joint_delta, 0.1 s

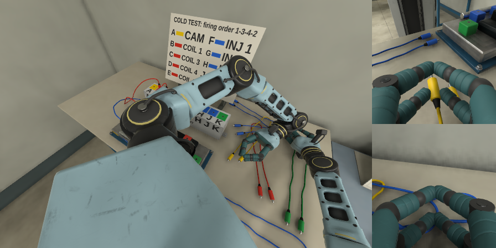R joints 58 -15 -56 27 89 -14 38, 679 181 851, 62 71 -34, 75 -66 0, 0, tips 19 -4 129, 19 5 130, -19 5 130, -19 -4 130. L joints 94 25 -128 67 -27 111 127, 361 169 890, -91 -14 -39, -14 99 -4, 0, tips 19 5 130, 19 -6 130, -19 -11 131, -19 14 131. Torso joints 643. Base. Head 68 52. Camera 82 71 1336, 23 57 -79, 93 -37 0

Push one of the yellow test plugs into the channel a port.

R499499502498502499495500t500526482i500460466m500462466r500538466 L547571526563543479521500t500490495i500515492m500518491r500480491 B500500500
